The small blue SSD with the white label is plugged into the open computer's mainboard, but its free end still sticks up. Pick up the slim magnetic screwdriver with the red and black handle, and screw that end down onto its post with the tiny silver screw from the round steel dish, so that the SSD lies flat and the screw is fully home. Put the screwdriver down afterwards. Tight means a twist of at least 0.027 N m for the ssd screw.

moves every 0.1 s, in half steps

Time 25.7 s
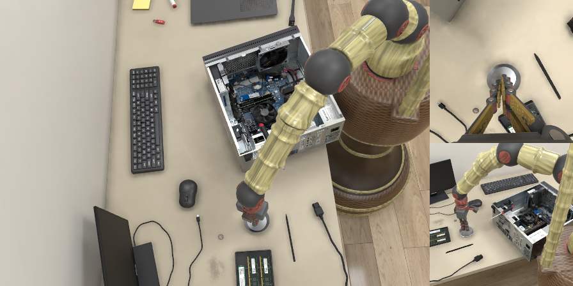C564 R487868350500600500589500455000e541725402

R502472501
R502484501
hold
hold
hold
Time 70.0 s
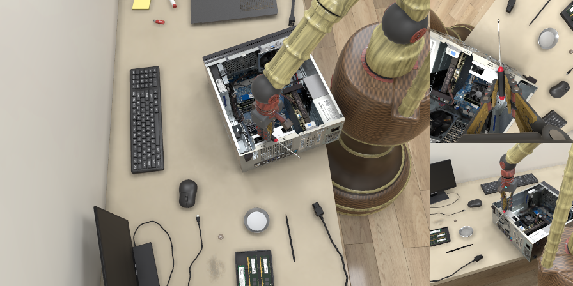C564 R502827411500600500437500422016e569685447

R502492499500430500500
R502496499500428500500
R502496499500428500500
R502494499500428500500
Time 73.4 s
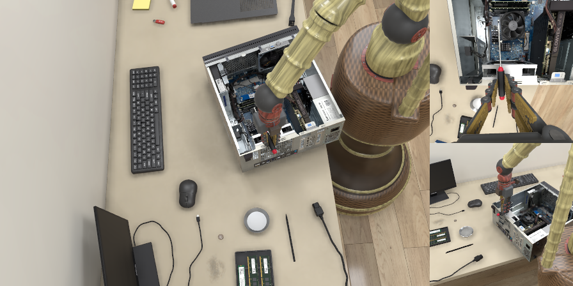C564 R504831407500600500594500533016e566686444

hold
hold
hold
hold
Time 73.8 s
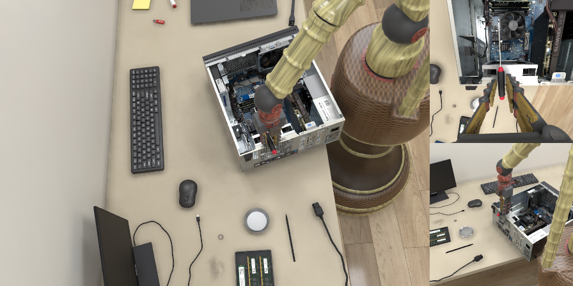C564 R504832407500600500594500533027e566687443

hold
hold
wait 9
R504488501
R504478499
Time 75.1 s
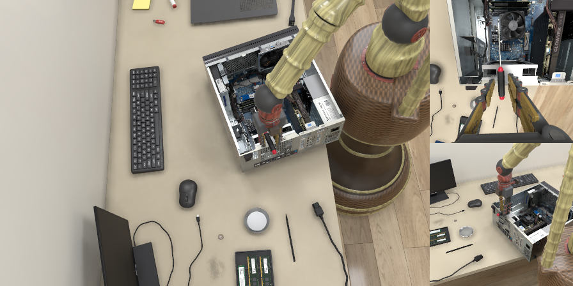C564 R504831407500600500594500533034e566686444

R504466495506500502500
R507464492512500503500
R509470484521500508500
R511478476526500510500
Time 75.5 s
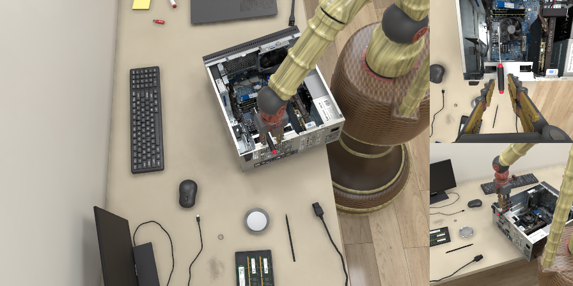C564 R505825405497600508594500533034e569684442

R512486472532500511500
R513490470534500512500
R515494471535500514500
R513494470533500514500
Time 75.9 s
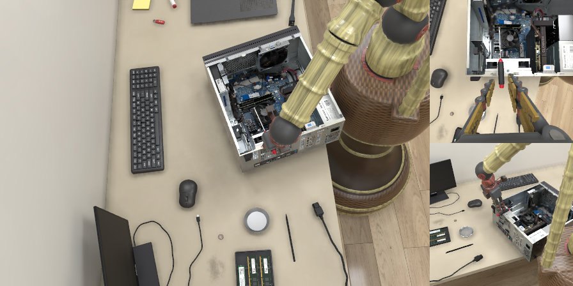C564 R507823398489594532594500533034e570688431

R515496471533500514500
R515496471533500514500
R515496471535500514500
R512496472536500512500
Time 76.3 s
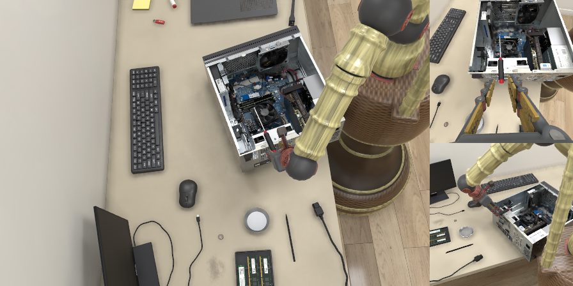C564 R509823392481582554594501533034e569695416

R514500475536500512500
R512502479534500512500
R511506484533498514500
R507510492533498514500
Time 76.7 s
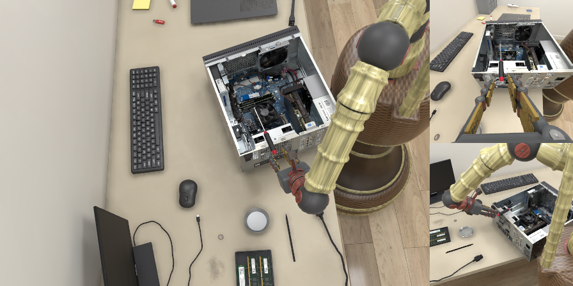C564 R511824386474564572594500533034e569707402

R504516499536500512500
R501518504536500512500
R500522506534500512500
R502522509533500514500
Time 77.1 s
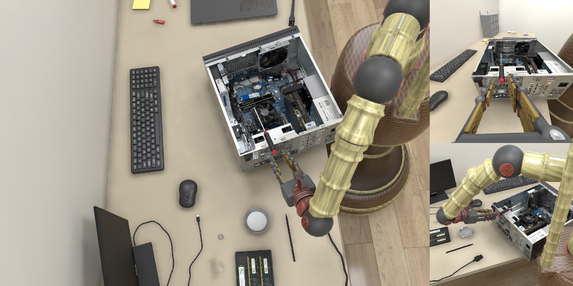C564 R511828386470542586594500533034e567722390

R502520509535500514500
R502520509536498512500
R500518506532498511500
R500518508530500511500
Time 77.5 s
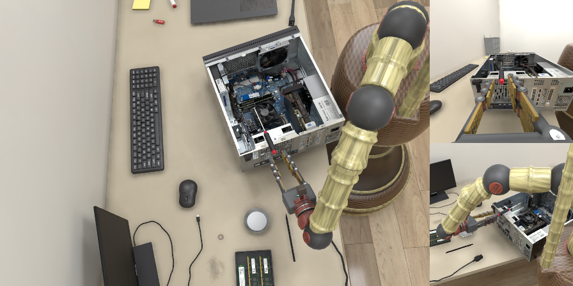C564 R511833387467517593594500533034e565739382

R500514506524500509500
R500510506519500507500
R501502504509498505500
Re502528501
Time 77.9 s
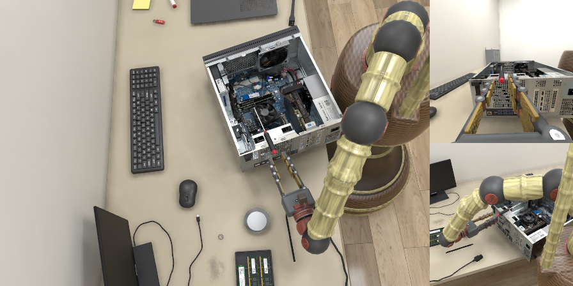C564 R510835388467502594594500533034e563750379

hold
R504496501500500500500
hold
hold
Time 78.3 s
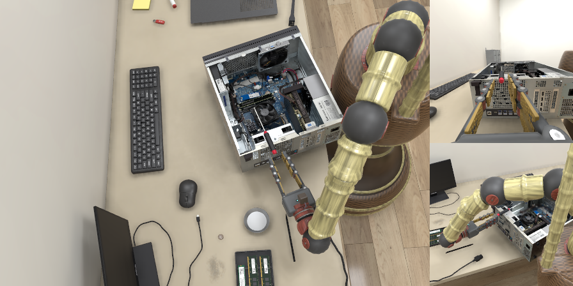C564 R510835388466502594594500534034e564751379

R501496502
hold
hold
hold
R502498507504500501500
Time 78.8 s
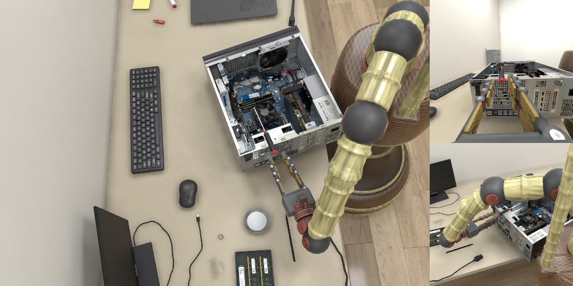C564 R510835388466502594594500534034e564750380

R499500510506502502500
R497502518506502502500
R493500523506500502500
R494498529
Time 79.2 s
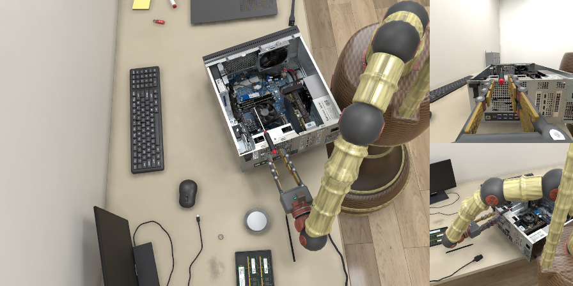C564 R509836392467497594594500533034e562753380

R494496529
R494494529
R492496527
R494496521
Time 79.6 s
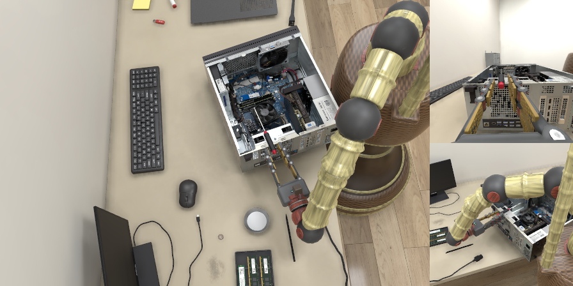C564 R507836397467497594594500533034e560751382

R498496514
hold
R501496502
R501496502
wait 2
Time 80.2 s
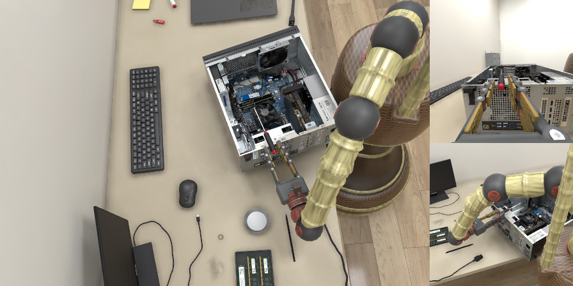C564 R507836399467497594594500533034e559750383

hold
R502496501500500500466
hold
hold
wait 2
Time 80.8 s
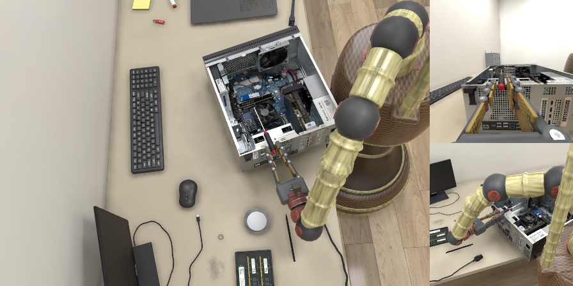C564 R507836398467497594594499533022e559750383

hold
hold
hold
hold
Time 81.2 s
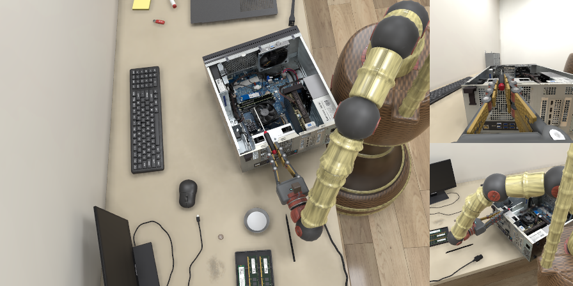C564 R507836398467497594594499533015e559750383

hold
hold
hold
hold
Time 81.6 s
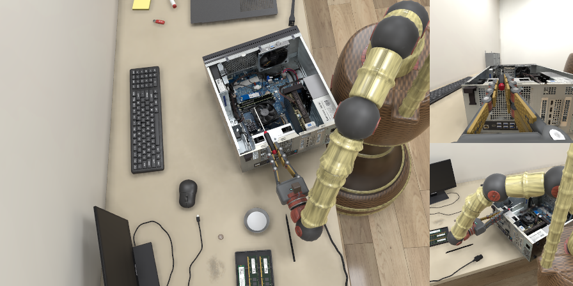C564 R507836398467497594594499533014e559750383

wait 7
R504490501
R504484501
R502470501496500501500
R501460504492502498500
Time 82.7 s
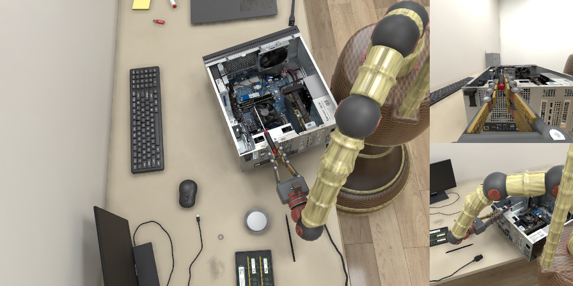C564 R507833398467497594594500533014e560748383

R499448510485502496500
R494442519479502494500
R492438529471502492500
R488438536468504489500
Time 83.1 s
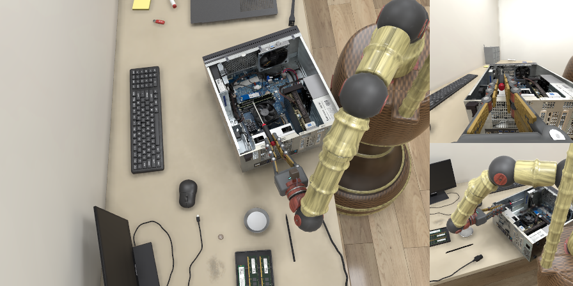C564 R505823402468513594595501532014e561729390

R486438540464504488500
R485438544464504488500
R484440547464502488500
R481442551464504488500
